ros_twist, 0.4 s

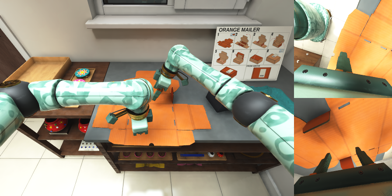R 625 -22 838, 0 37 -93, -99 13 5, 76. L 420 38 832, 1 -1 -100, 98 18 0, 0. Base. Head 2 48. Camera 179 3 1290, 67 2 -74, 3 -100 0

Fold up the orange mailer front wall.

right_twist: {linear: {x: -0.001, y: 0.052, z: -0.119}, angular: {x: 0.06, y: -0.09, z: 0.28}}
right_gripper: {position: 0.076}
left_twist: {linear: {x: -0.106, y: -0.044, z: -0.108}, angular: {x: 0.00, y: 0.00, z: -0.28}}
left_gripper: {position: 0.000}
cmd_vel: {linear: {x: 0.000, y: 0.000}, angular: {z: 0.000}}
head: {pan: 0.00, tilt: 0.00}
